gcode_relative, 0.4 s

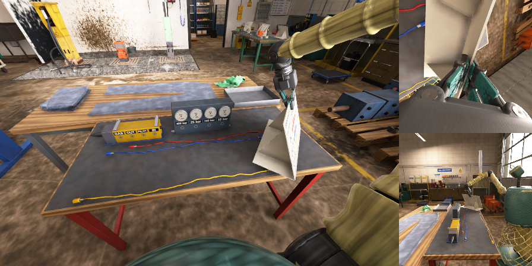R 548 -625 278, -37 -31 -88, -68 -56 48, 3. Base. Head -20 41. Camera 130 -30 616, 71 -26 -65, -34 -94 0

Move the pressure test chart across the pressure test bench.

G91 G1 X-16.6 Y-88.9 Z-0.4 A0.0 B0.0 C6.4 S0.0
